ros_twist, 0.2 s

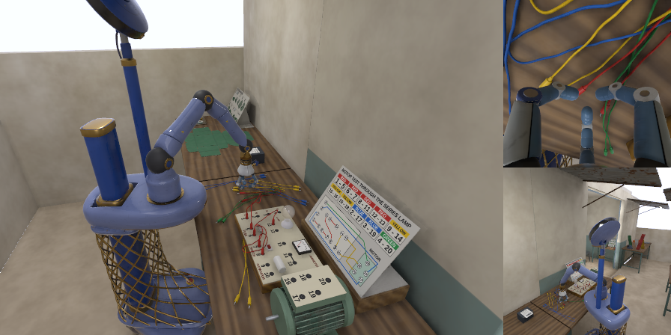R 399 310 47, -1 0 -100, 36 -93 0, 29, tips 0 -22 133, 19 11 132, -19 11 133. Base. Camera 472 -1036 909, -3 88 -48, 100 3 1

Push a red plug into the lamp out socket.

twist: {linear: {x: -0.020, y: -0.006, z: 0.009}, angular: {x: -0.02, y: -0.04, z: 0.00}}
gripper: {position: 0.029}
thumb: {thumb_x: 0.000, thumb_y: 0.000, thumb_z: 0.000}
index: {index_x: 0.000, index_y: 0.000, index_z: 0.000}
middle: {middle_x: 0.000, middle_y: 0.000, middle_z: 0.000}
cmd_vel: {linear: {x: 0.000, y: 0.000}, angular: {z: 0.00}}
